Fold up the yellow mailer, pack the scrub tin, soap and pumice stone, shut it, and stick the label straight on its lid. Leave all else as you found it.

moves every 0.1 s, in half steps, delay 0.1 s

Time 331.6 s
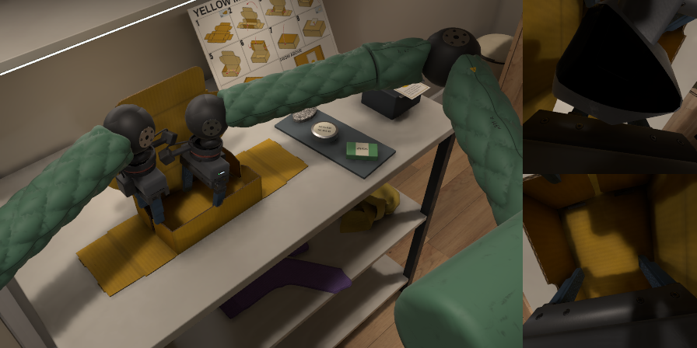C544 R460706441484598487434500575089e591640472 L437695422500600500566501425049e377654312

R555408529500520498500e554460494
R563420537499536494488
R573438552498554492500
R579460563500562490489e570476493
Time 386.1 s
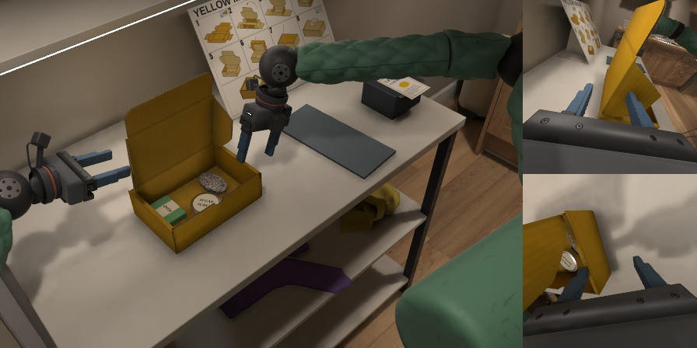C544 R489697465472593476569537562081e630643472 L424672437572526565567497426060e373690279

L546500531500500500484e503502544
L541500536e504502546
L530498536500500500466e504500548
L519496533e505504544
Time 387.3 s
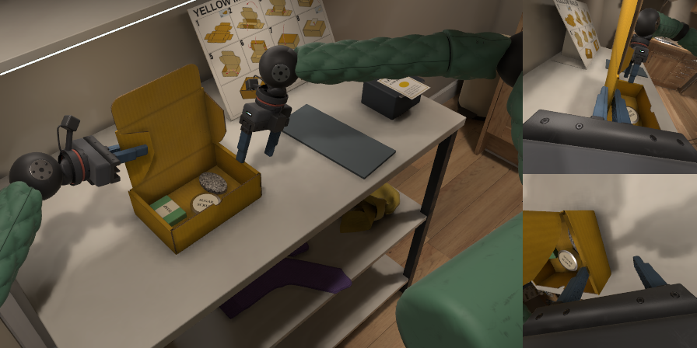C544 R489697465472593475569537562081e630642472 L433672448573526564567497425009e374690292

hold
L497500495498498498527
L484500485495498497535
L467498468
L451496453498498498521e496504454
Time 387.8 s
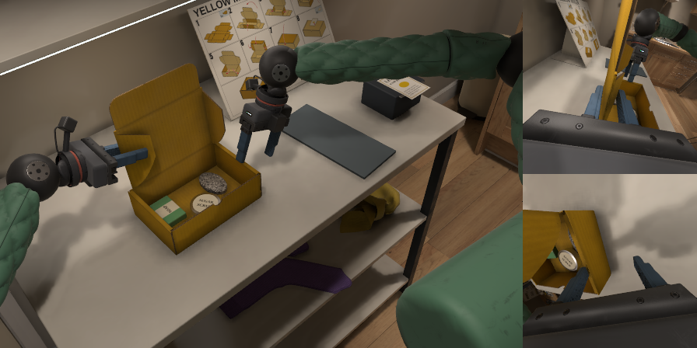C544 R489697465472593475569537562082e630642472 L431673446573526563567495426036e374690291

L445496446e495500450
L443492445498500502490e496494452
L448478448493498514500e494470464
L458454456483498526478e492438483
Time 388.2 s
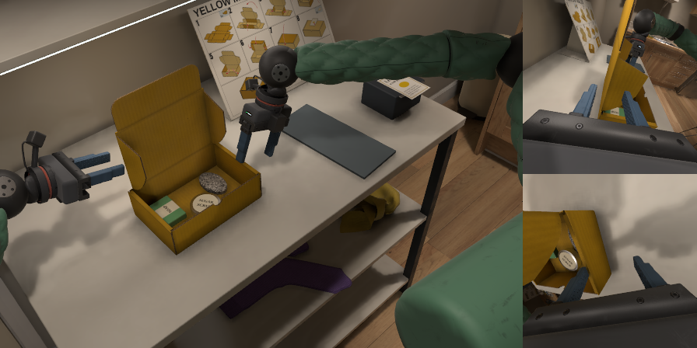C544 R488697465472593475569537562081e630643472 L419672435572528564567494426045e373689279

L475432471477498536500e493418514
L488420484474496540489e496408540
L504410499472496543500e501404561
L517408511470496543487e507400578
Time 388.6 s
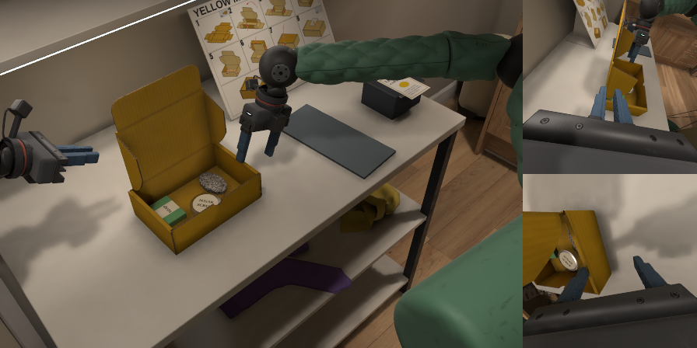C544 R489697465472593475569537562081e630643472 L414658430560554559570500428013e371674278

L530418524472496543500e514400595
L538422535472496543500
L549428545472496543500
L556440551474498540500
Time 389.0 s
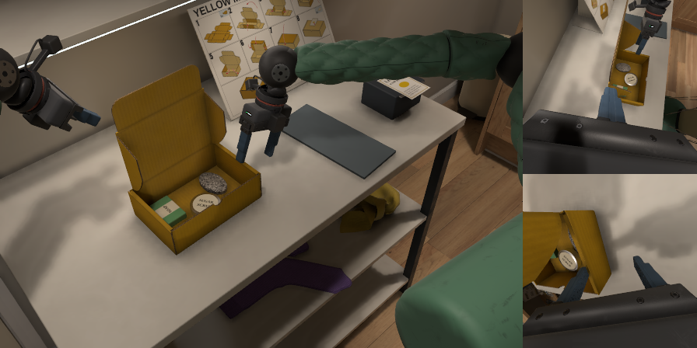C544 R489697465472593475569537562081e630643472 L421640436536582545570508429000e376647300

L562454558474498540500e554404626
L563466564472496543500e564404627
L563480564472496543500e574408625
L555494558474496540500
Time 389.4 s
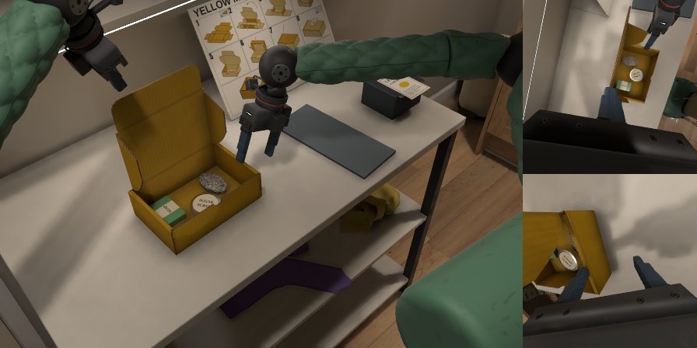C544 R489697465472593475569537562082e630642472 L431633447512595530569514429000e384632318

L545510548475496538500
L532520534480498531500
L516516517490500519500
hold
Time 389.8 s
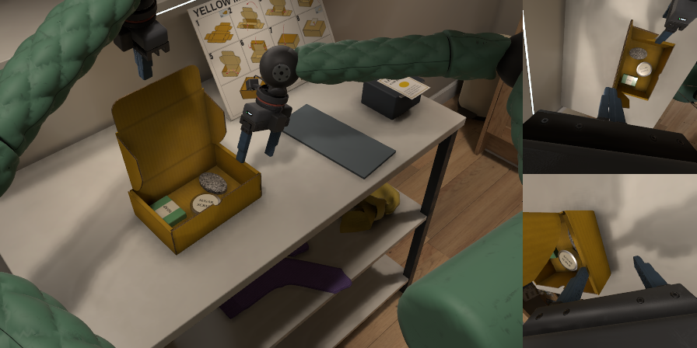C544 R489698465472593475569538562082e630643472 L440636457488598515566519428000e397619337

hold
L499498496500500500500
L502500498
L503512495495500497500
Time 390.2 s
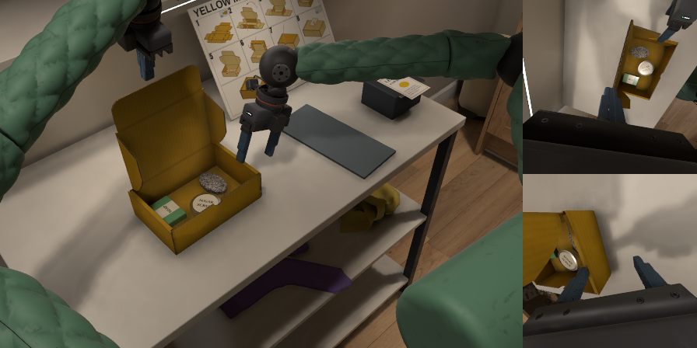C544 R489697465472593475569537562082e630643472 L440636457487598514566519427000e399619338

L504522491492498493500
L503522493494498493500
L503514493
L513506483502500502500
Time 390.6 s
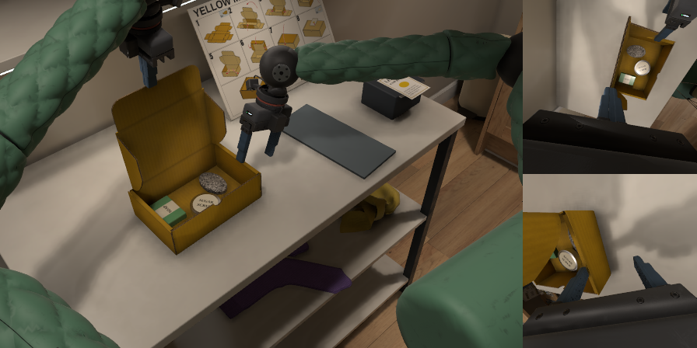C544 R489697465472593475569537562082e630643472 L441640456490599510567514427000e398621339

L524508470505500505500
L532514460505500505500e488506484
L536520457505500503500e488504482
L535528456503500503500
